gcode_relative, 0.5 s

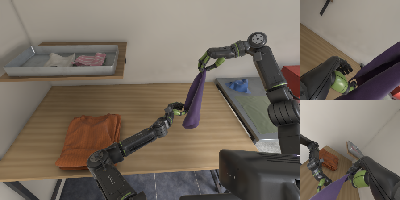R 575 -51 414, 4 43 -90, 12 89 43, 0, tips 13 50 120, 19 56 126, 4 56 126, -13 49 122, -28 52 109. L 594 -4 166, 30 -94 -18, -95 -30 0, 30, tips 15 -24 124, 21 -69 125, 4 -69 125, -13 -70 122, -27 -72 110. Base. Camera -49 228 777, 76 -5 -65, -5 -100 1

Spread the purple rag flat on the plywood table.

T1 G91 G1 X0.1 Y-0.4 Z0.0 A0.0 B0.0 C0.0 S0.6
T2 G91 G1 X2.1 Y-2.8 Z0.3 A0.0 B0.0 C0.0 S26.7
T2 M100 (thumb) 0.4 -5.1 -0.5
T2 M100 (index) 0.0 1.6 0.0
T2 M100 (middle) 0.0 1.0 0.0
T2 M100 (ring) 0.0 3.9 0.0
T2 M100 (little) 0.0 5.1 0.0
